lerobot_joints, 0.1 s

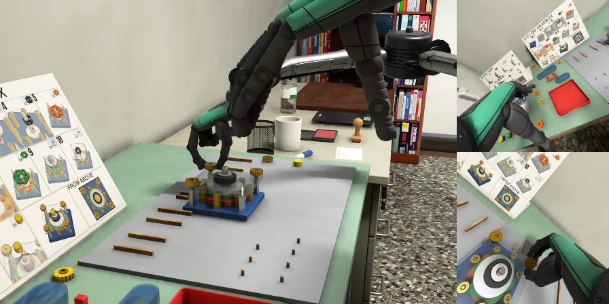R joints 116 57 -102 93 -111 58 -135, 660 -275 79, -1 -2 -100, 100 -3 -1, 22, tips 15 28 124, 24 65 126, 6 65 126, -10 40 66, -22 39 59. L joints 114 82 -51 126 93 -100 43, 423 292 307, 0 0 -100, -100 0 0, 96, tips 15 12 123, 21 -106 124, 4 -106 125, -13 -107 122, -28 -104 102. Torso joints 130. Base. Camera 401 732 408, 21 -94 -28, -98 -22 1
{"right_j1.pos": 116.0, "right_j2.pos": 56.6, "right_j3.pos": -102.2, "right_j4.pos": 92.9, "right_j5.pos": -111.0, "right_j6.pos": 58.3, "right_j7.pos": -134.5, "right_grip.pos": 23, "right_thumb_x.pos": 15.0, "right_thumb_y.pos": 27.7, "right_thumb_z.pos": 124.4, "right_index_x.pos": 23.5, "right_index_y.pos": 65.1, "right_index_z.pos": 125.6, "right_middle_x.pos": 6.1, "right_middle_y.pos": 64.9, "right_middle_z.pos": 125.6, "right_ring_x.pos": -9.7, "right_ring_y.pos": 40.1, "right_ring_z.pos": 65.9, "right_little_x.pos": -21.6, "right_little_y.pos": 38.8, "right_little_z.pos": 59.3, "left_j1.pos": 113.8, "left_j2.pos": 81.8, "left_j3.pos": -50.6, "left_j4.pos": 126.2, "left_j5.pos": 92.7, "left_j6.pos": -100.5, "left_j7.pos": 43.3, "left_grip.pos": 100, "left_thumb_x.pos": 15.1, "left_thumb_y.pos": 12.0, "left_thumb_z.pos": 123.1, "left_index_x.pos": 21.1, "left_index_y.pos": -105.7, "left_index_z.pos": 124.2, "left_middle_x.pos": 4.0, "left_middle_y.pos": -106.2, "left_middle_z.pos": 125.3, "left_ring_x.pos": -12.5, "left_ring_y.pos": -106.9, "left_ring_z.pos": 121.6, "left_little_x.pos": -28.1, "left_little_y.pos": -104.4, "left_little_z.pos": 102.2, "t1.pos": 130.4, "forward.pos": 0.0, "left.pos": 0.0, "turn_left.pos": 0.0}

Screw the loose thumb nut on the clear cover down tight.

{"right_j1.pos": 116.2, "right_j2.pos": 57.1, "right_j3.pos": -102.5, "right_j4.pos": 92.6, "right_j5.pos": -109.7, "right_j6.pos": 56.7, "right_j7.pos": -136.7, "right_grip.pos": 7, "right_thumb_x.pos": 16.0, "right_thumb_y.pos": 36.7, "right_thumb_z.pos": 121.4, "right_index_x.pos": 22.5, "right_index_y.pos": 60.1, "right_index_z.pos": 123.6, "right_middle_x.pos": 6.1, "right_middle_y.pos": 60.9, "right_middle_z.pos": 123.6, "right_ring_x.pos": -9.8, "right_ring_y.pos": 40.7, "right_ring_z.pos": 66.5, "right_little_x.pos": -21.5, "right_little_y.pos": 38.9, "right_little_z.pos": 60.0, "left_j1.pos": 113.8, "left_j2.pos": 81.8, "left_j3.pos": -50.6, "left_j4.pos": 126.2, "left_j5.pos": 92.7, "left_j6.pos": -100.5, "left_j7.pos": 43.3, "left_grip.pos": 100, "left_thumb_x.pos": 15.1, "left_thumb_y.pos": 12.0, "left_thumb_z.pos": 123.1, "left_index_x.pos": 21.1, "left_index_y.pos": -105.7, "left_index_z.pos": 124.2, "left_middle_x.pos": 4.0, "left_middle_y.pos": -106.2, "left_middle_z.pos": 125.3, "left_ring_x.pos": -12.5, "left_ring_y.pos": -106.9, "left_ring_z.pos": 121.6, "left_little_x.pos": -28.1, "left_little_y.pos": -104.4, "left_little_z.pos": 102.2, "t1.pos": 130.1, "forward.pos": 0.0, "left.pos": 0.0, "turn_left.pos": 0.0}
